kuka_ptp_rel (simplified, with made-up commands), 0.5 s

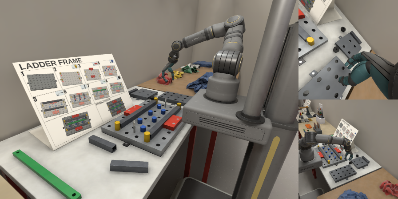R joints 94 52 77 112 121 -50 -173, 403 -198 121, -36 0 -93, 93 1 -36, 34, tips 13 16 105, 20 63 105, 6 62 105. Torso joints 592. Base. Camera 0 771 388, 46 -81 -37, -86 -51 3

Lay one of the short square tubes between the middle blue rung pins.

PTP_REL {A1 -0.10, A2 0.10, A3 -0.09, A4 -0.16, A5 0.00, A6 -0.05, A7 -0.08}
GRIP(33.7)
SET_base({forward 8.9, left -21.5, turn_left -0.01})
